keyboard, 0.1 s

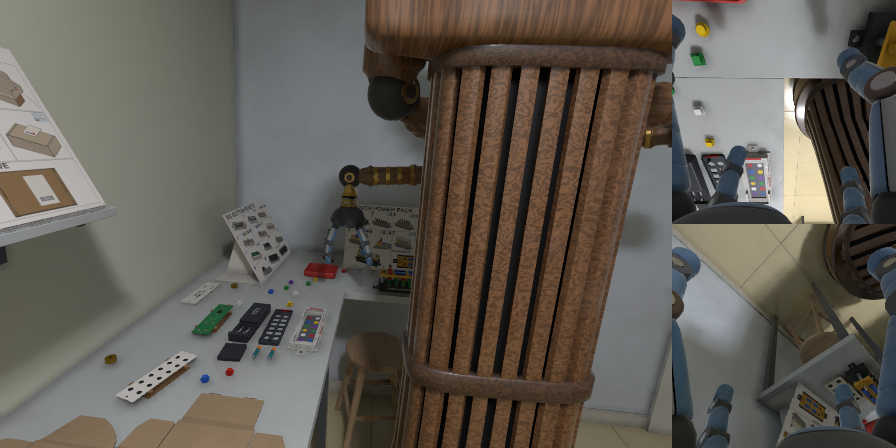R 751 266 1224, 0 100 0, -100 0 9, 195, tips 0 -110 179, 109 0 179, 0 109 179, -109 0 179. L 55 404 1271, 0 100 0, 78 0 62, 146, tips 0 82 187, 120 0 174, 0 -83 187, -120 0 174. Base. Camera 553, 1 23 97, 100 -4 0

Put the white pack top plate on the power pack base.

L> z50 thumb 0 2 -1
